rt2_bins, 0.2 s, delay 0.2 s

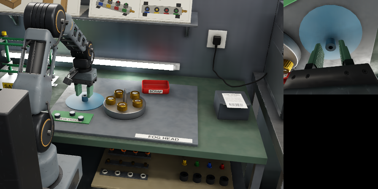R 521 -17 52, 1 0 -100, 14 99 0, 38. Base. Camera -670 -404 698, 88 11 -47, 14 -99 3

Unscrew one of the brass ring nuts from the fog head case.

0 129 118 134 128 128 51 124 128 128 128
